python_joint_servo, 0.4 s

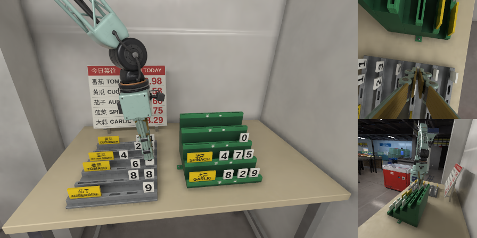R joints -25 35 105 -5 34 29, 741 319 79, 11 0 -99, 0 -100 0, 5. Torso joints 24. Base. Camera 783 -219 456, 11 90 -41, 99 -12 1
arm.servo_j([-0.441, 0.613, 1.839, -0.080, 0.589, 0.503])
arm.gripper.move(0.005)
torso.move(0.024)
base.move(0.000, 0.000, 0.000)

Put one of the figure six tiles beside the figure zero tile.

arm.servo_j([-0.424, 0.582, 1.701, -0.062, 0.763, 0.464])
arm.gripper.move(0.000)
